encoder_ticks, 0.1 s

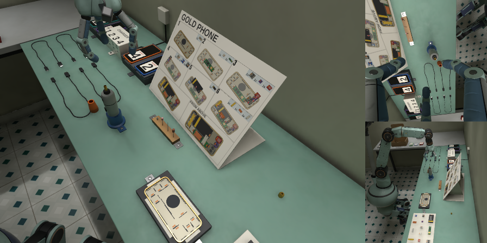R joints 23 11 84 5 76 -127, 444 -173 271, 0 1 -100, -24 97 1, 83, tips 0 -56 147, 40 23 146, -40 23 146. Torso joints 192. Base. Camera 20 -491 561, 64 19 -75, 29 -96 1
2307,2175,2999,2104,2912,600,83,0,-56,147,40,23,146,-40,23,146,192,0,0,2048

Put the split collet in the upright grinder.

2348,2233,2981,2104,2872,507,63,0,-47,147,29,17,135,-29,17,135,192,0,0,2048
